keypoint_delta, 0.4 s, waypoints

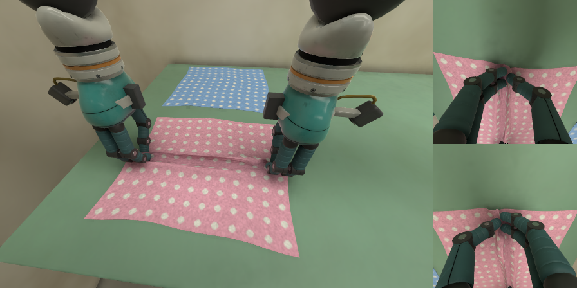R 108 225 166, 0 100 -2, -12 -1 -99, 0, tips 0 -15 144, 12 0 145, -12 -1 145. L -144 223 196, 0 100 -2, 13 2 99, 0, tips 0 11 146, 12 -4 147, -12 -3 147. Base. Head 7 46. Camera 241, 0 72 70, 100 0 0

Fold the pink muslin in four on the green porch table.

R501484499500500499500500499t500510496i500492496m500493496 L499484500499501498499501498t500484493i500512495m500511495 B500500500
